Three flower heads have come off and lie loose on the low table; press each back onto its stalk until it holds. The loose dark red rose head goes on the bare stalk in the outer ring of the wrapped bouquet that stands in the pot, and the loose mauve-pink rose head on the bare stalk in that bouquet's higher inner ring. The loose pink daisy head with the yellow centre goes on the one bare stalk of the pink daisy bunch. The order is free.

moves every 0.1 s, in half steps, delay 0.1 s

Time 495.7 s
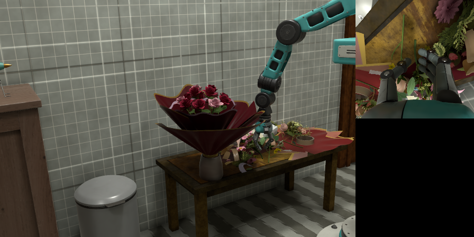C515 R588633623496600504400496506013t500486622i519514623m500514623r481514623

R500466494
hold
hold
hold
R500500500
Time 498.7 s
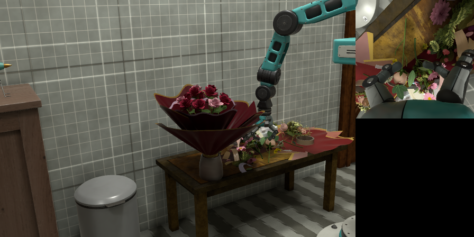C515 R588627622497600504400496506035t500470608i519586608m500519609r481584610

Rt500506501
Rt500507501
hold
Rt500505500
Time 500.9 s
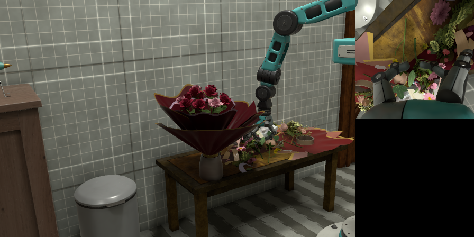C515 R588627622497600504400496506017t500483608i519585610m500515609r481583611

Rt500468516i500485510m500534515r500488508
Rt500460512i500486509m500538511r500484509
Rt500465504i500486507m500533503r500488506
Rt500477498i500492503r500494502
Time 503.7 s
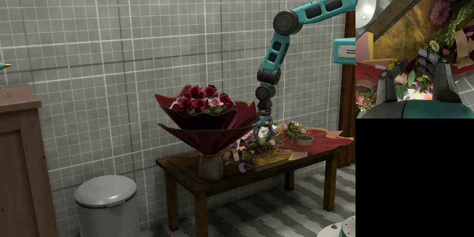C515 R588627622497600504400496506017t500481622i519514624m500513623r481514623

Rt500505498i500498499m500498499r500498499
Rt500513495i500494497m500494498r500494497
Rt500502500i500501500m500501501r500501500
Rt500503500i500499500m500500501r500499500
Rt500496502i500503501m500504501r500503501
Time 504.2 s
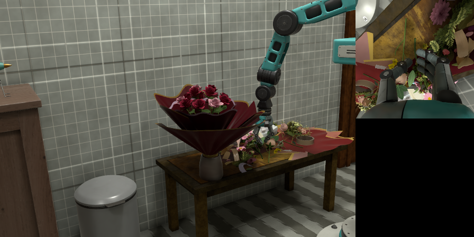C515 R588627622497600504400496506006t500489619i519510622m500510622r481510622

Rr500502501
hold
hold
R499512504
R498526508
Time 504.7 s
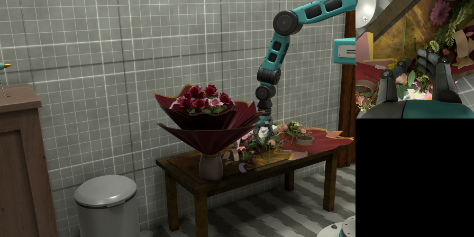C515 R588627622497600504400496506013t500485621i519513623m500514623r481513623

R499534510498498501500
R500538513
R500540513499498502500
R499538510499498504500
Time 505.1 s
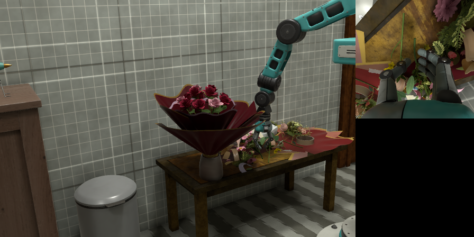C515 R588635625496600502400496505013t500485621i519513623m500514623r481513623

R498534508
R498530506
R499518504500500500500
R499506502
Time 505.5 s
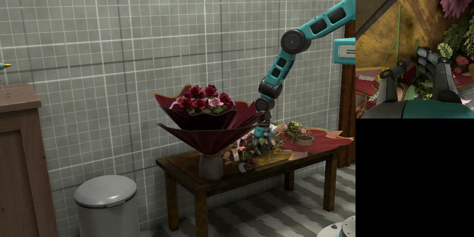C515 R588642626495600502400495505013t500485621i519513623m500514623r481513623

hold
hold
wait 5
R497504497
R495506496
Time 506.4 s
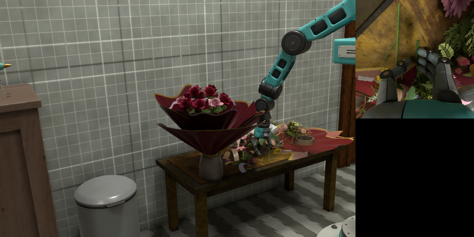C515 R587642626495600502400495505013t500485621i519513623m500514623r481513623

R496510499
R498510499
R500508500
R500504500
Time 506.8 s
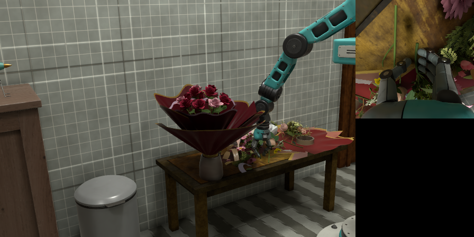C515 R587644626495600502400495505013t500485621i519513623m500514623r481513623

Rt500500501
hold
Ri500499501m500499501r500498500
Rt500504501i500496501m500496501r500495500
Rt500504500i500496500m500496500
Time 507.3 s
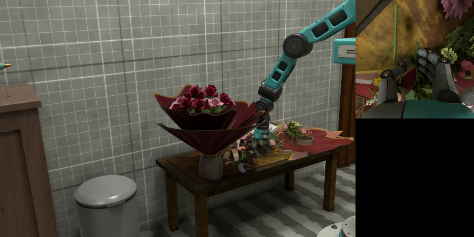C515 R587644626495600501400495505013t500486621i519513623m500514623r481513623

Rt500505500i500494500m500494500r500495500
Rt500505500i500494500m500494500r500494500
Rt500505500i500494500m500495500r500495500
Rt500505500i500495500m500494500r500495500
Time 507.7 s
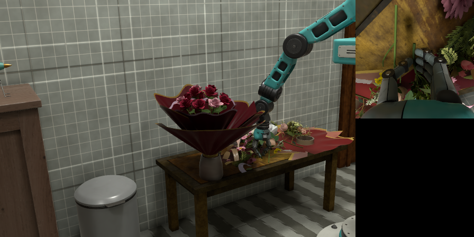C515 R587644626495600502400495505003t500489622i519507624m500508624r481507624

Rt500503500
Rt500505497i500496498m500497498r500496498
Rt500506497
Rt500508497i500495498m500497499r500495498
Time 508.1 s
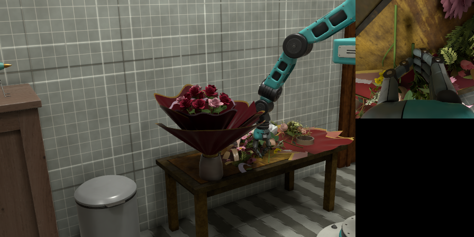C515 R587644626495600502400495505000t500490622i519504624m500504623r481504624

Rt500507498m500498500
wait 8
R501500498
R501496498
R503494497m500498499
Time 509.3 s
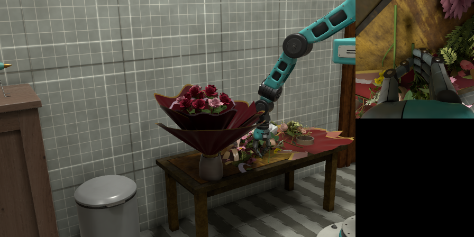C515 R587644626495600502400495505000t500492622i519504624m500503623r481504624

R503492497i500497499
Rt500504498m500496498
R500496500t500505498r500499499
Rt500506497i500499499r500499499
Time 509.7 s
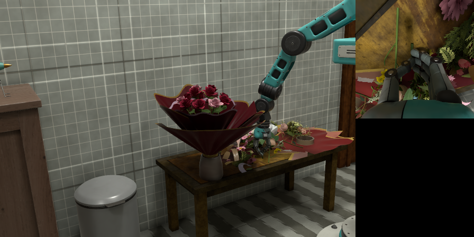C515 R587642626495600502400495505000t500494621i519500622m500505624r481500622

R500500500i500499499m500493497r500498499
Rt500507497i500498499
Rt500508496r500498499
Rt500506497i500499500r500499500
Rt500500501i500503501m500496498r500503501
Rt500499500
R500498500
